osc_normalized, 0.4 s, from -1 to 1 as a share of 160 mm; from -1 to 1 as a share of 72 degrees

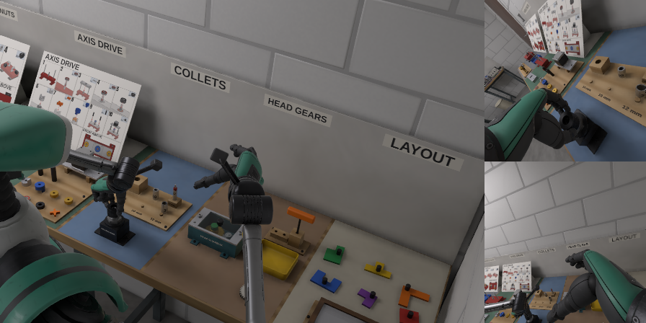R 432 -43 483, -4 85 -52, 94 21 27, 96, tips 15 -12 123, 21 106 124, 4 106 125, -13 107 122, -28 104 102. L 406 362 102, 1 1 -100, 1 -100 -1, 32, tips 17 -22 125, 24 -69 125, 7 -69 125, -10 -42 56, -22 -42 51. Base. Camera -178 -760 1148, 57 60 -57, 77 -63 10

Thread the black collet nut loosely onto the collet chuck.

[0.000, 0.000, 0.000, 0.000, 0.000, 0.000, -1.00, 0.000, 0.000, 0.000, 0.000, 0.000, 0.000, 0.000, 0.000, 0.000, 0.000, 0.000, 0.000, 0.000, 0.000, 0.000, 0.002, 0.000, 0.001, 0.006, 0.011, -0.649, 0.64, 0.000, 0.000, 0.000, 0.000, 0.000, 0.000, 0.000, 0.000, 0.000, 0.000, 0.000, 0.000, 0.000, 0.000, 0.000, 0.000, 0.000, 0.000]
